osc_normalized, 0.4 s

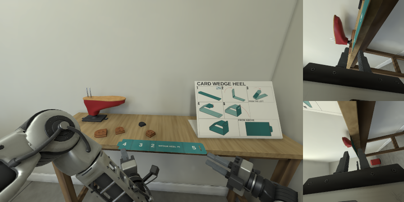R 478 -280 1, 79 61 0, 0 0 -100, 26. L 539 64 1, 95 30 1, 1 0 -100, 26. Base. Camera 133 -9 375, 94 -10 -33, -10 -99 0

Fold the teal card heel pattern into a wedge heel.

[0.096, -0.020, -0.002, 0.000, 0.000, 0.000, 0.53, 0.097, -0.017, 0.000, 0.000, 0.000, 0.000, 0.53, 0.000, 0.000, 0.000]
